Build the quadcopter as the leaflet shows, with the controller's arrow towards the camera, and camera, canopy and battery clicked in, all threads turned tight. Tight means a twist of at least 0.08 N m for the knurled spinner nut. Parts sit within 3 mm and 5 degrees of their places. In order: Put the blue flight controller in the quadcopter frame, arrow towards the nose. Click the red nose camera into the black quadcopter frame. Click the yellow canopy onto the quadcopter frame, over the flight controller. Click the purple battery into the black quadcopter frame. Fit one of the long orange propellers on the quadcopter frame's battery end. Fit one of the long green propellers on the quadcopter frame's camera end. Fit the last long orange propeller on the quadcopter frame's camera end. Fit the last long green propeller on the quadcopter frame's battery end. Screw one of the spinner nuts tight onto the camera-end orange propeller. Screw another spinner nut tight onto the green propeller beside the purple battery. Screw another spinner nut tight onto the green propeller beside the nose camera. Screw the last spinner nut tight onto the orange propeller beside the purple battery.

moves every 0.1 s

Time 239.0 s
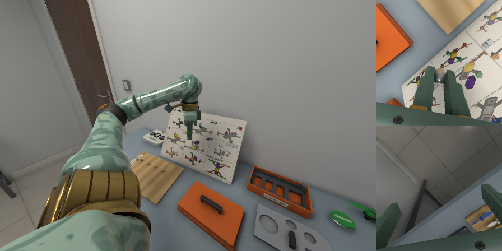C526 R609593180500600500449500586110e580534116 L502572368500600500492500600014e431540347 E560526

B523487433
B524486427
B525485423
B527484419
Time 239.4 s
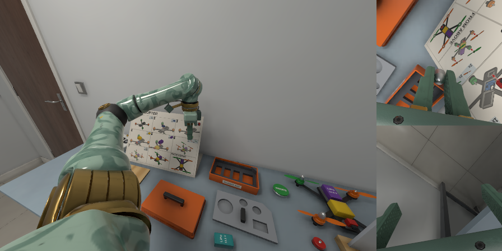C526 R609593180500600500449500586110e581534117 L502572368500600500492500600014e430540346 E560526

B528483417
B529483416
B529483414
B528484415
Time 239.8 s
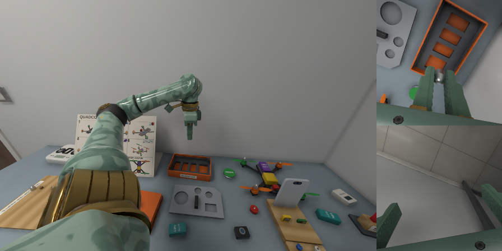C526 R609593180499600500449500586110e581534117 L501572368500600500492500600014e429539346 E560526

B528484415
B527484419
B527484421
B526485425
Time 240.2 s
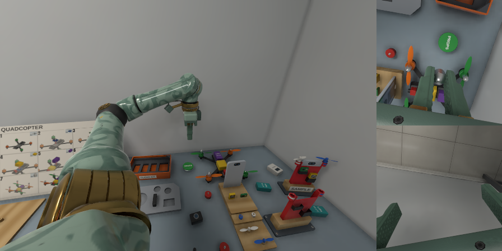C526 R609593180499600500449500586110e580535117 L501572368500600500492500600014e430540346 E560526

B524487429
B522488435
B520489441
B517490449
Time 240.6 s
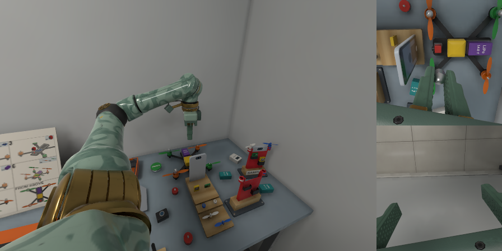C526 R609593180499600500449500586110e580535116 L501572368500600500492500600014e432539347 E560526

B515492456
B512494465
B509495473
B506497483
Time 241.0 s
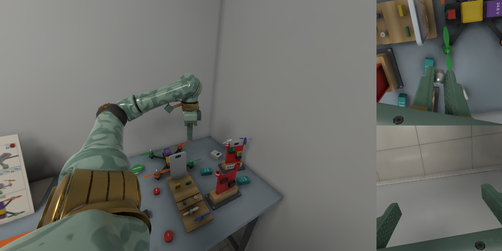C526 R609593180499600500449500586110e580535115 L501572368500600500492500600014e434539347 E560526

B504498491
hold
hold
hold
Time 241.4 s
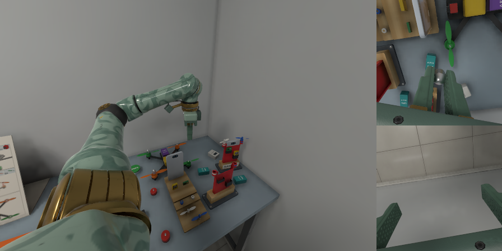C526 R609593180499600500449500586110e579535114 L502572368500600500492500600014e435540348 E560526

hold
hold
L499514503500496500500
L498529507500492500500
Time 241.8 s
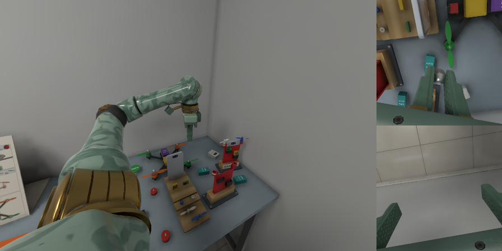C526 R609593180499600500449500586110e579534114 L501576369500600500489500599014e435540348 E560526

L496541511500489500500
L496546512501488500500
L497547511501488500500
L498543509501490499500
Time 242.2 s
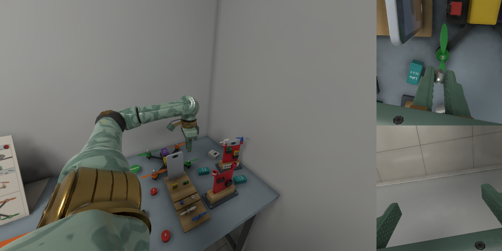C526 R609593180499600500449500586110e579535114 L500594374499600500472500596014e433546347 E560526

L498536505501494499500
L499528502
L499523500
L500519500
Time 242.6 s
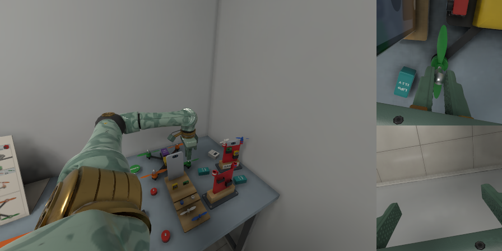C526 R609593180499600500449500586110e579534114 L500606375500600501469499595014e433547347 E560526

L500512499
hold
hold
hold
L500501501
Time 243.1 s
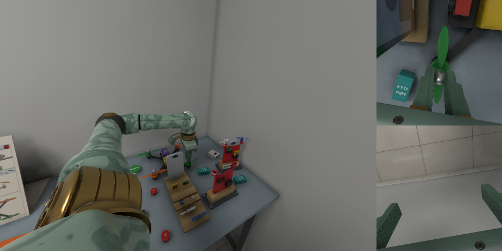C526 R609593180499600500449500586110e579534114 L500608375500600501469499595014e433548347 E560526

L501502502500499500500
L501505501
L500506500500503500500
L500504500500521500500
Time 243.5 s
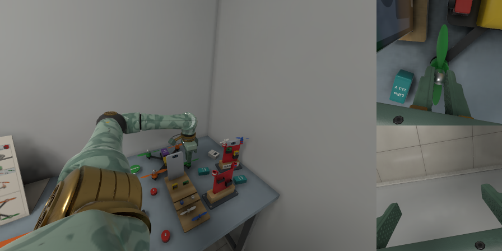C526 R609593180499600500449500586110e579534114 L500610375500600501470499595015e433547347 E560526

L500502500500541500500
L500502500500551500500
L500502500500553500500
L500502500500553500500
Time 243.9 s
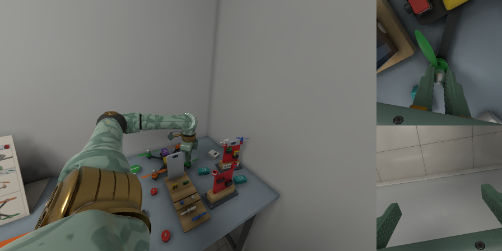C526 R609593180499600500449500586110e580535114 L500611375500600501534499594014e434547347 E560526

L500502500500553500500
L500502500500553500500
L500502500500554500500
L500502500500553500500
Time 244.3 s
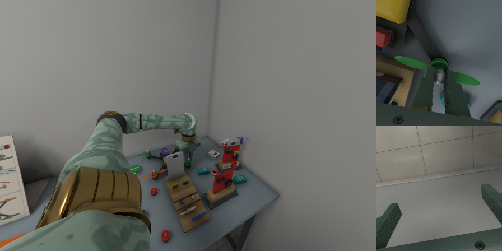C526 R609593180499600500449500586110e580535114 L500611375500600501589500545014e434547347 E560526

L500502500500553500500
L500502500500554500500
L500502500500554500500
L500502500500554500500
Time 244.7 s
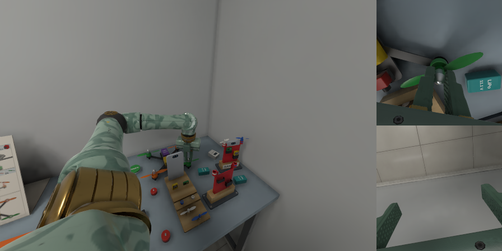C526 R609593180500600500449500586110e580535114 L500611375500600501595500470014e434546347 E560526

L500502500500553500500
L500502500500553500500
L500502500500553500500
L500502500500553500500
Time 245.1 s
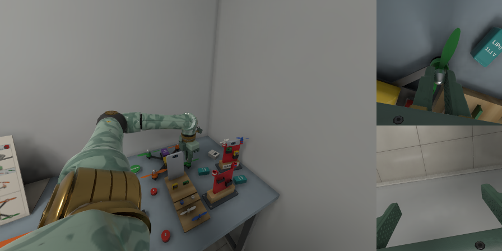C526 R609593180500600500449500586110e580535114 L500611375500600501549501413014e434546348 E560526

L500502500500550500500
L500502500500532500500
L500502500500513500500
hold
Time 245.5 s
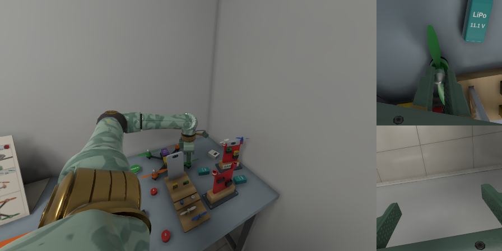C526 R609593180500600500449500586110e580535114 L500611375500600501503501400014e434546348 E560526

hold
L500501500500478500510
L500501500500456500508
L500501500500446500500
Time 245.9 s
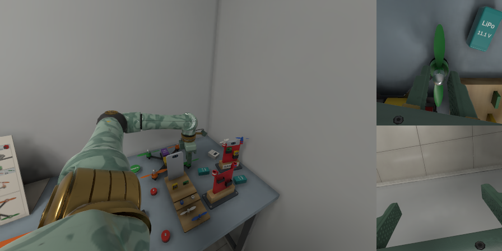C526 R609593180499600500449500586110e579534114 L500611375500600500533501405024e434546347 E560526

L499499500501446500500
L499499500501445500500
L499500500500445500500
L500500500500446500500
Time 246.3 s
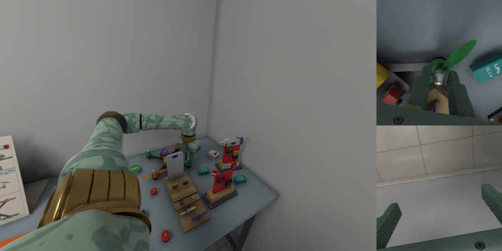C526 R609593180500600500449500586110e579534114 L500611375500600501590501456022e434547347 E560526

L500499500500446500500
L500499500500445500500
L499499499500446500500
L500499499500445500500
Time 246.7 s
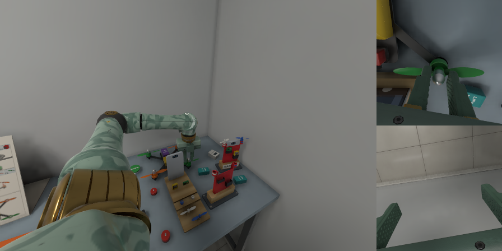C526 R609593180499600500449500586110e579534114 L500611375500600501594500533022e434547347 E560526

L500499500500445500500
L500499500500445500500
L499500500500446500500
L499500500500446500500
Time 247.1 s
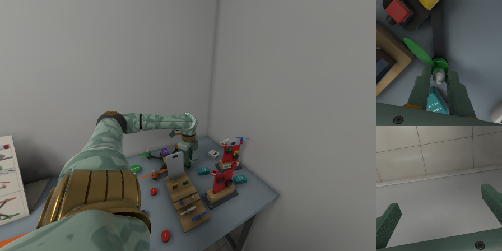C526 R609593180499600500449500586110e579534114 L500611375500600501543499590022e434547347 E560526

L500499500500453500478
L500499500500489500500
L500500500500529500500
L500500499500551500500
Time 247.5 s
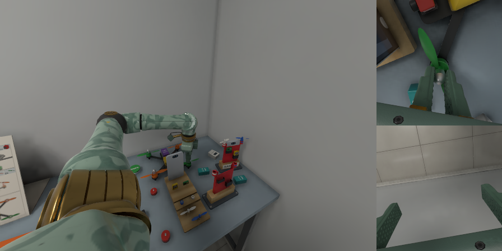C526 R609593180499600500449500586110e579534114 L500611375500600501526499597015e434546347 E560526

L500500499500554500500
L500500499500555500500
L500500500500554500500
L499500500500555500500
